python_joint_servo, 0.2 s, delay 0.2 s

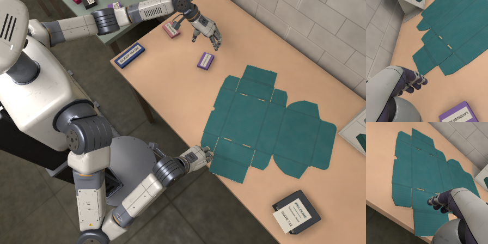R joints -44 28 50 143 56 -76 -2, 277 -408 944, 0 0 -100, 100 0 0, 96, tips 15 -12 123, 21 106 124, 4 106 125, -13 107 122, -28 104 102. L joints 62 3 -48 54 62 -69 -32, 672 -49 947, 0 0 -100, -41 91 0, 96, tips 15 9 124, 21 -102 125, 4 -102 125, -13 -102 122, -28 -100 105. Torso joints 743. Camera 140 -618 1933, 20 33 -92, 75 -66 -7
right.servo_j([-0.775, 0.490, 0.872, 2.500, 0.976, -1.326, -0.028])
right.gripper.move(0.096)
right.move_thumb(0.015, -0.012, 0.123)
right.move_index(0.021, 0.106, 0.124)
right.move_middle(0.004, 0.106, 0.125)
right.move_ring(-0.013, 0.107, 0.122)
right.move_little(-0.028, 0.104, 0.102)
left.servo_j([1.086, 0.047, -0.843, 0.938, 1.085, -1.199, -0.560])
left.gripper.move(0.096)
left.move_thumb(0.015, 0.009, 0.124)
left.move_index(0.021, -0.102, 0.125)
left.move_middle(0.004, -0.102, 0.125)
left.move_ring(-0.013, -0.102, 0.122)
left.move_little(-0.028, -0.100, 0.105)
torso.move(0.743)

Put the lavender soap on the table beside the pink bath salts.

right.servo_j([-0.773, 0.496, 0.882, 2.505, 0.985, -1.336, -0.023])
left.servo_j([1.091, 0.049, -0.843, 0.943, 1.087, -1.204, -0.554])
left.move_index(0.021, -0.103, 0.125)
left.move_ring(-0.013, -0.103, 0.122)
left.move_little(-0.028, -0.101, 0.104)
torso.move(0.700)
